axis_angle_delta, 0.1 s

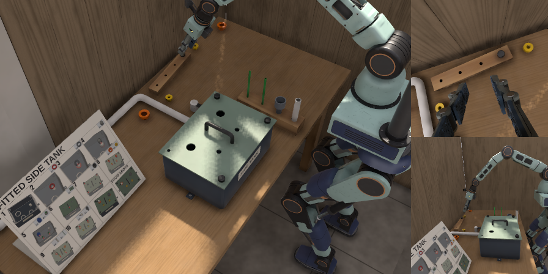R 736 17 163, 42 -2 -91, -6 -100 -1, 44. Base. Camera -113 1114 1324, 36 -52 -78, -82 -57 -1

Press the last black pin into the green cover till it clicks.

position: 3.4 -3.2 -2.4; rotation: -0.04 -0.22 -0.98 3.6
